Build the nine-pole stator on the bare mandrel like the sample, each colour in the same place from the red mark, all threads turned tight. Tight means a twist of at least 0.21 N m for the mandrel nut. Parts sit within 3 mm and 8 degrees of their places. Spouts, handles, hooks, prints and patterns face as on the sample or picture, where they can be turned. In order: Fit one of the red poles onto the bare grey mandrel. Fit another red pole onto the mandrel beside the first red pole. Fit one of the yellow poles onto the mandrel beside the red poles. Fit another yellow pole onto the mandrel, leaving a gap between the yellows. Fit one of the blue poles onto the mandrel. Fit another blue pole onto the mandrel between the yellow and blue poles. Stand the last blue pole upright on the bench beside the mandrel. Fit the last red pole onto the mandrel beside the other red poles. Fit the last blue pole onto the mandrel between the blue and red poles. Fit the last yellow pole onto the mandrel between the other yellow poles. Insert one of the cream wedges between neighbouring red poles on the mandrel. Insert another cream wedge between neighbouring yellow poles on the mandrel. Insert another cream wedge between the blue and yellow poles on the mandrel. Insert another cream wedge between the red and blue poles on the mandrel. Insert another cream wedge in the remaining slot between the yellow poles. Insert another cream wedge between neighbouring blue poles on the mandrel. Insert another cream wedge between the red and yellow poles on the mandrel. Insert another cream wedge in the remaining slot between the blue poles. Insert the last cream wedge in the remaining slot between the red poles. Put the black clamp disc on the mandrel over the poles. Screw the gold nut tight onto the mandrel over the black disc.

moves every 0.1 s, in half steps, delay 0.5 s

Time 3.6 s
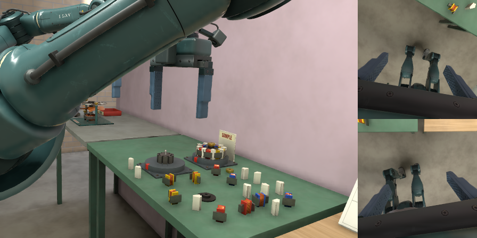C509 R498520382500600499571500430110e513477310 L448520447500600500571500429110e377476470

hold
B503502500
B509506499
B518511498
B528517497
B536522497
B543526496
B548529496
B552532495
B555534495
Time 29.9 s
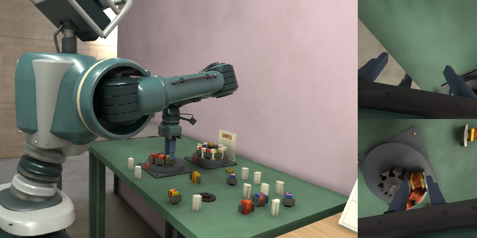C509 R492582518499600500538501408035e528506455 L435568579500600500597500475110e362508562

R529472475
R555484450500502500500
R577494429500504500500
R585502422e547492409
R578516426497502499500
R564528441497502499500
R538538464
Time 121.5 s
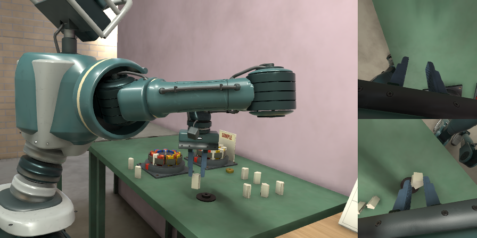C509 R514573454500600500400500502024e542507385 L436568578500600500599500516035e362507562

R480498621502506499500
R480502621502506499500
R483502619
R485506605503504498500
R487508587
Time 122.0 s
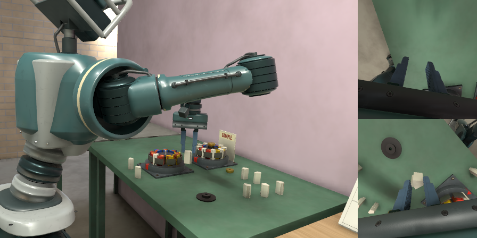C509 R508566486500600499400500507024e543500420 L436567578500600500599500516035e362506562

R494514558502502499500
R500518532
R504514512
hold
hold
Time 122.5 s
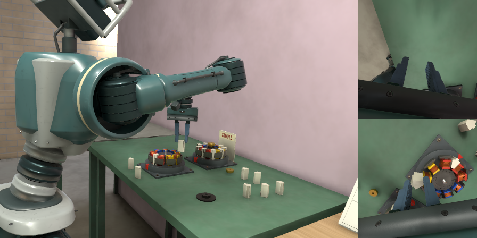C509 R502566518500600499401500512024e531502450 L436568578500600500599500516035e362506563

hold
R502506499
R502510499499500503500
R500512500
R500510500
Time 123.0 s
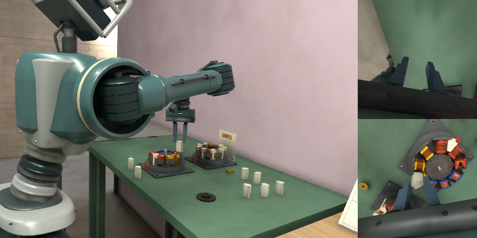C509 R501568527500600500401500513024e526505457 L436567578500600500599500516035e362506563

R500514500
R499518498
R499522498
R500526500
R500530500
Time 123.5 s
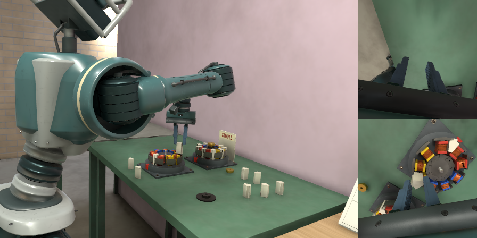C509 R501570527499600500401499513024e527506457 L436567578500600500599500516035e362506563

R499534498
R499534498
R499530498
R499520498
hold
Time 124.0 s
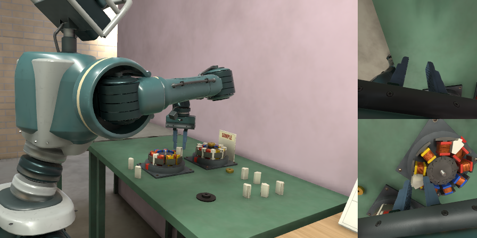C509 R501575527499600500401499513024e527508457 L436567578500600500599500516035e362506563

hold
R500508500
R500502500498500501511
hold
hold
hold
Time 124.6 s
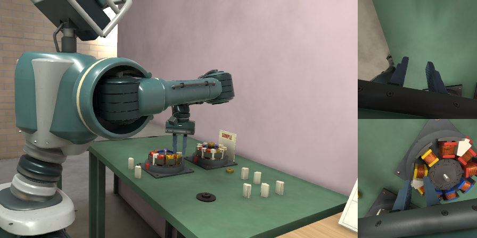C509 R501580527499600500401499513024e527511457 L436567578500600500599500516035e362506563

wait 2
R502488499500498500500
R511476495500496500500
R541476486500492500500
R572486474500486500500
R598492466500480500500e535490449
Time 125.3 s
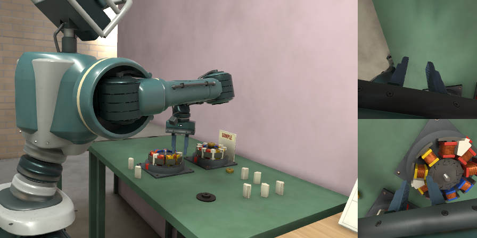C509 R501580527498600499401499513035e527511457 L436567578500600500599500516035e362506563

R614496460499478498500
R617498458501476497500
R617500458499476498500
R618502459499476498500
R617504458499476498500
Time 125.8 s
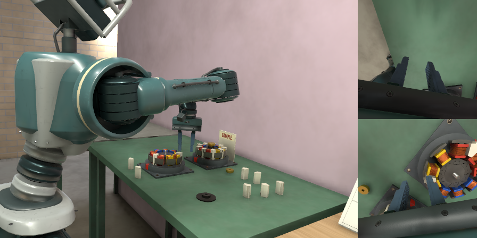C509 R510576523498600500400498507035e531509452 L436567578500600500599500516035e362506563

R617506458500476500500
R614510460500476500500
R600520465499478498500
R580526471501482497500
R551530482501488497500
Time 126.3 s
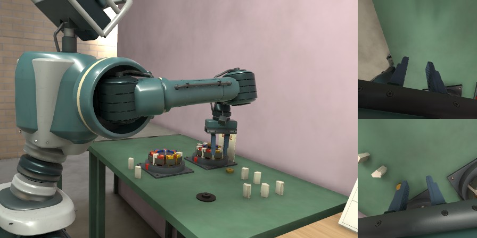C509 R541575513499600500401499484035e539510439 L436567578500600500599500516035e362506563

R524530493499492498500
R509520499
hold
hold
hold
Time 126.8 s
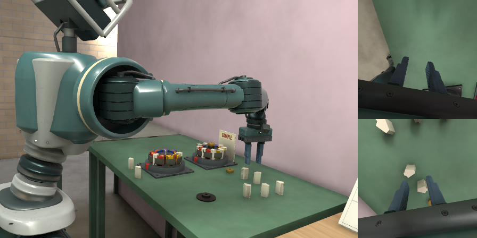C509 R569580503499600500406499465035e541515434 L436568578500600500599500516035e362506563

hold
R497508502
R495518503500498500500
R497520502
R500514500
R500506500
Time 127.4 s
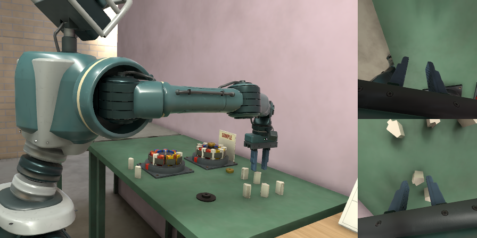C509 R573584501500600500408500461035e541517435 L436567578500600500599500516035e362506563

hold
R500500500500500500465
hold
hold
hold
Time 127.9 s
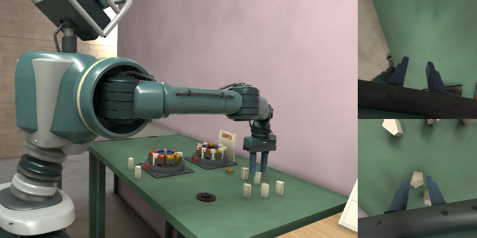C509 R572587502500600500408500461035e540519436 L436568578500600500599500516035e362506563

hold
hold
R500484500
R500466500
R497442502503498501500
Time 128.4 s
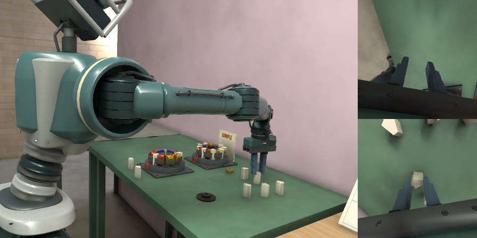C509 R572588502500600500408500461024e540519436 L436567578500600500599500516035e362506563

R493426505501496502500
R476416512500496500500
R453422523500496500500
R425452535500494500500
R404486545498494501500e488480521
R396502550498494501500
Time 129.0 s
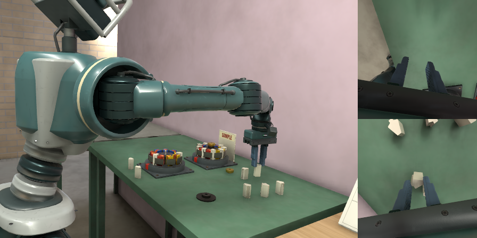C509 R572578502500600501408500460024e541516434 L436568578500600500599500516035e362506563

R396500550500496500500
R393500550501496502500
R395500549501494502500
R395500549501494502500
R395502549500494500500
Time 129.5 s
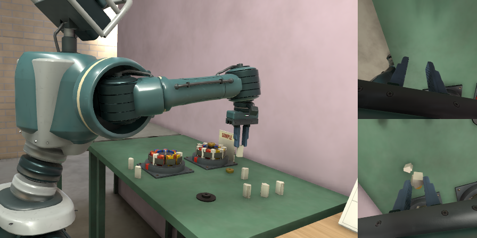C509 R554565511500600500411500455024e539507436 L436568578500600500599500516035e362506563

R395502549500494500500
R399502548
R412504542501496502500
R428508533
R453512520500496500500
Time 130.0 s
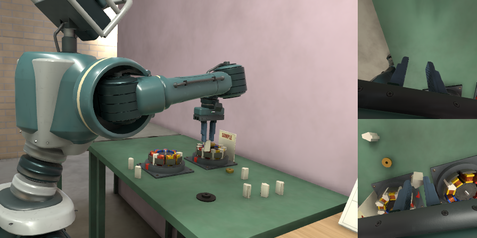C509 R525565524500600500413500451024e533505448 L436567578500600500599500516035e362506563

R476516512
R491512504
R498504501
hold
hold
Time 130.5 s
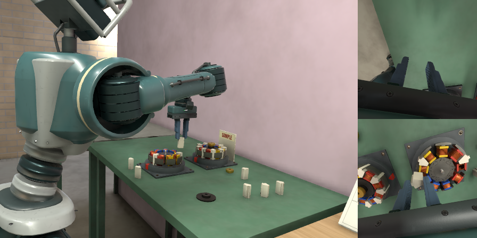C509 R501567535500600500415499447024e522506462 L436567578500600500599500516035e362506563

R501504502
R501508502499500498500
R501510502
R500512500
R500514500
R500516500
R500522500
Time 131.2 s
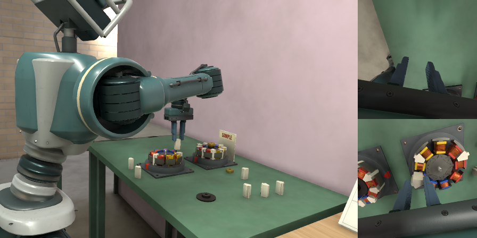C509 R499569536500600500416500447024e520508464 L436567578500600500599500516035e362506563

R500526500
R500530500
R499534498
R499536498
R499532498
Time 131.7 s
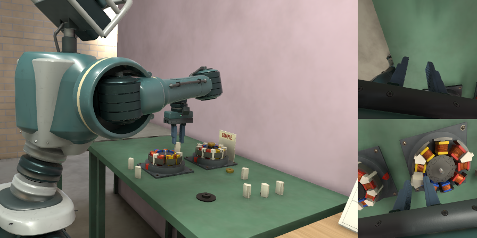C509 R499572536500600499415500447024e519509465 L436567578500600500599500516035e362506563

R499522498
hold
hold
R499506498
R499502498498500501511
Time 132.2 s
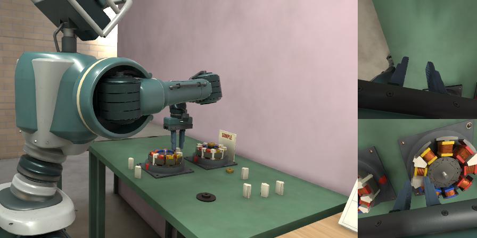C509 R499579536501600500415500447024e519513465 L436567578500600500599500516035e362506563

hold
hold
R499502498
hold
hold
R502488499
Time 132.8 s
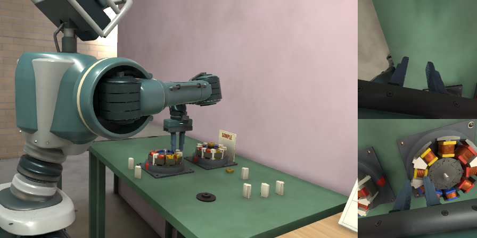C509 R499580536500600499415500447029e519513465 L436568578500600500599500516035e362506563

R509476496500502500500
R535476488500506500500e516476484
R563486478500510500500e530484467
R588492468500514500500
R602496461500516500500
R608498459502516499500
R608500459502516499500
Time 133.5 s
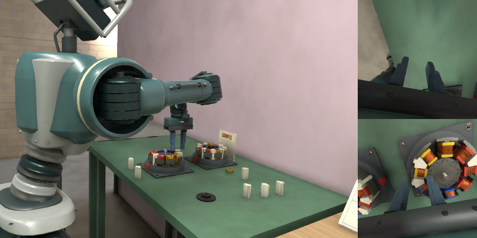C509 R500578536500600499415499447035e520512465 L436568578500600500599500516035e362506563

R608500459500516500500
R610502458500518500500
R606508460500518500500
R604514460500516500500
R588520466500514500500
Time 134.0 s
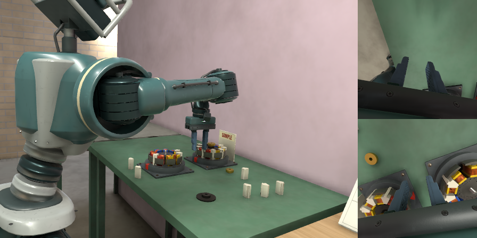C509 R523575527500600499409500459035e530510453 L436567578500600500599500516035e362506563

R571526473501512497500
R545530484501508497500
R520528494500504500500
R504518499500502500500
hold
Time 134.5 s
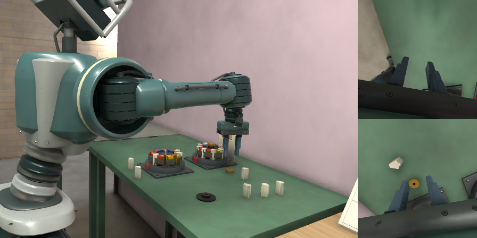C509 R553577516499600500404499474035e537513443 L436567578500600500599500516035e362506562

hold
hold
R498510501
R498518501
R498520501
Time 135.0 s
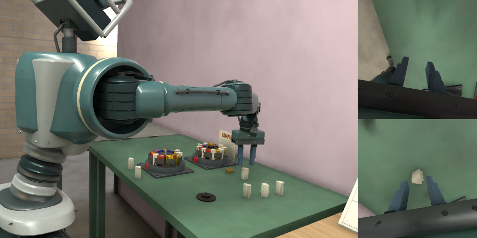C509 R563584512500600500402500480035e537517443 L436568578500600500599500516035e362506563

R500514500
R500508500
hold
hold
R500500500500498500465
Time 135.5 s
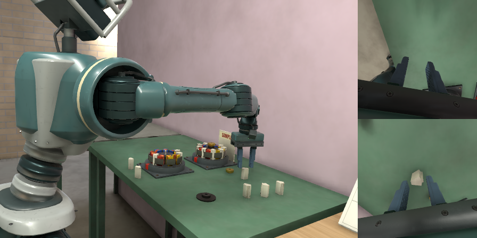C509 R563586512500600500402500480035e537518443 L436568578500600500599500516035e362506563

hold
hold
hold
hold
hold
R500484500500502500500
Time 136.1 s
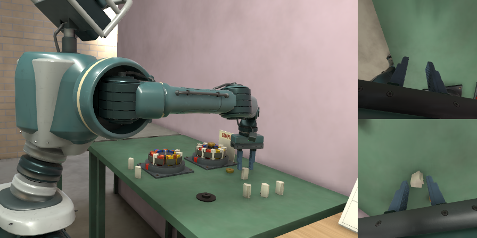C509 R563588512500600500402500480034e537519443 L436567578500600500599500516035e362506563

R497464502500506500500
R482444505500510500500
R462432509500514500500
R437432517500520500500
R412442524501522502500e493456505
R396456529501522502500
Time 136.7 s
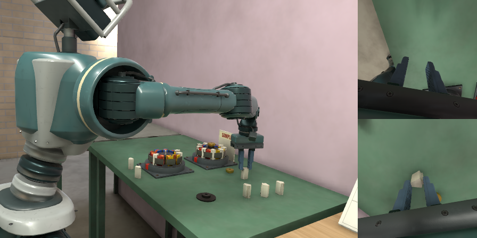C509 R563587512500600500402500480024e537519443 L436568578500600500599500516035e362506563

R388468529501524502500
R387478530498524501500
R385482531498524501500
R385488531501524502500
R387494530503522501500
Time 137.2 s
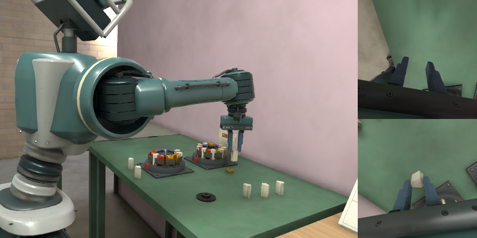C509 R550570516500600500400500495024e537508442 L436568578500600500599500516035e362506563

R387496530501522502500
R385498531501524502500
R387502530500524500500
R390506528500522500500e443490552
R401510525501520502500
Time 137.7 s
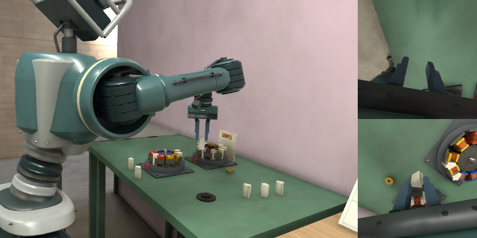C509 R519564524500600500402500517024e531502450 L436568578500600500599500516035e362506563

R422514520501516502500
R451520514501512502500
R476522507
R492514503500502500500
hold
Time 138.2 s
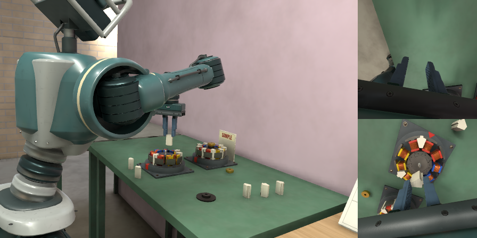C509 R488564532500600500407501538024e518500464 L436567578500600500599500516035e362506563

hold
R502506499
R502510499497498499500
R500512500
R500512500497500499500
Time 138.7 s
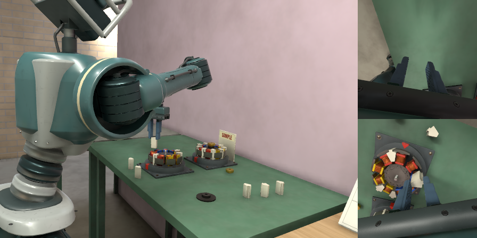C509 R475568535500600500411500546024e511502470 L436567578500600500599500516035e362506563

R500512500
R500516500
R500522500
R500528500
R500530500
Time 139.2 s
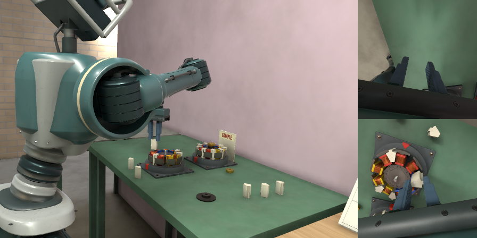C509 R475570535500600498411501546024e511503470 L436568578500600500599500516035e362506563

R502534499
R502534499
R501530497
R499522498
hold
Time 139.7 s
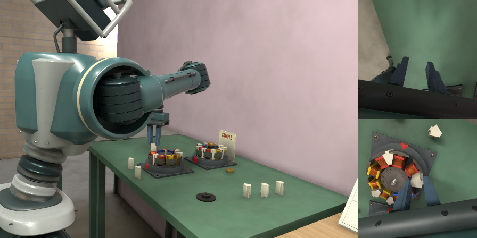C509 R475575535500600498411501546024e510505471 L436567578500600500599500516035e362506563

hold
R502506499
R502502499500500500511
hold
hold
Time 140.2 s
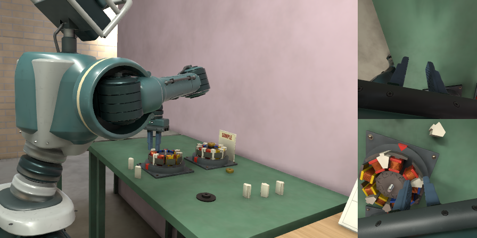C509 R475580535500600498411501546024e510508472 L436567578500600500599500516035e362506563

hold
R500502500
hold
hold
R502486499
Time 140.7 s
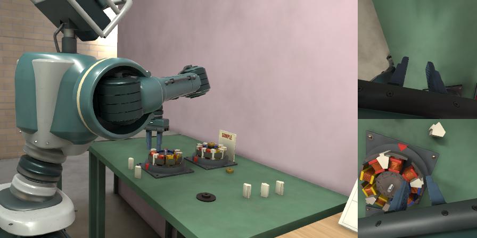C509 R475580535500600498411501546035e510508472 L436568578500600500599500516035e362507563

R508470494
R532464476500504500500
R557470453498510501500
R580478437501512502500
R592486426501512502500
R599490422500514500500
R601494420498514501500
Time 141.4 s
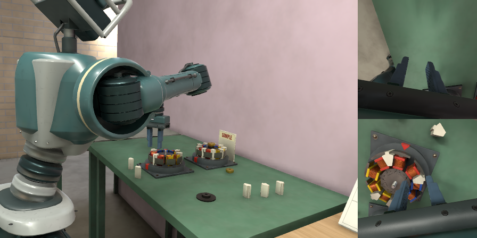C509 R477576534501600498411501546035e511506471 L436568578500600500599500516035e362506563

R601496420498514501500
R598498420499514498500
R598500420499512498500e538496403
R599504422500512500500e530500403
R600506423500514500500e524508405
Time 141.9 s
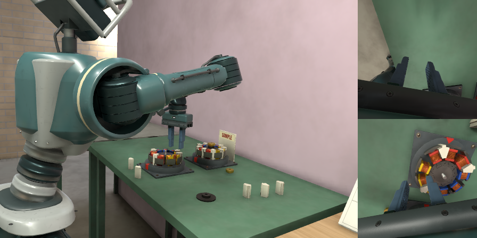C509 R501571515500600499418500557035e530501451 L436567578500600500599500516035e362506563

R599510422500514500500e516510411
R599516422499512498500
R594522425499512498500
R582532433500512500500
R566542444500510500500
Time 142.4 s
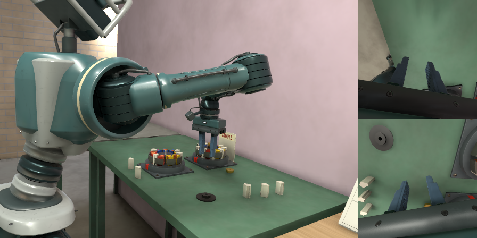C509 R528571493500600500425500567035e542500424 L436567578500600500599500516035e362506562

R540542467499508498500
R518536487
R506522498
hold
hold
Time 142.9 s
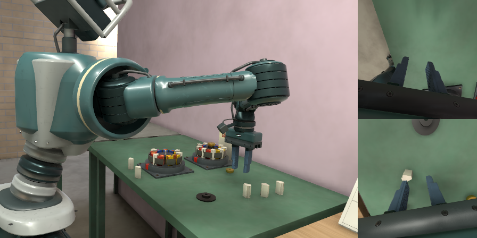C509 R552578473499600500434499575035e545505402 L436567578500600500599500516035e362506562

hold
hold
R500508500
R497516499
R497518499
R500512500
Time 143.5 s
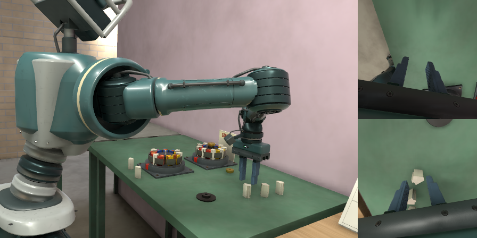C509 R556584471500600500436500577035e545509399 L436567578500600500599500516035e362506563

hold
R500502500
R500500500500500500465
hold
R500500500
hold
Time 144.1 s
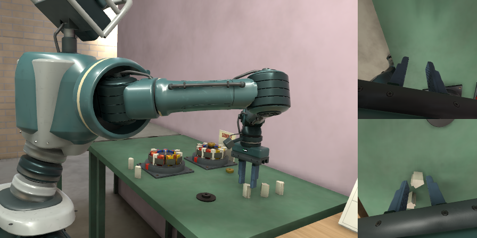C509 R556587471500600500436500577035e545510400 L436567578500600500599500516035e362506563

hold
hold
R500484500
R497466502
R486448512e497472502
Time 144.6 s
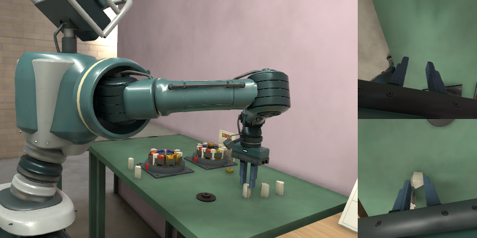C509 R556587471500600500436500577024e545510400 L436567578500600500599500516035e362506563

R471436525
R449436543
R430444556500498500500
R418458567
R414470572501498502500
R411482572501498502500e487478580
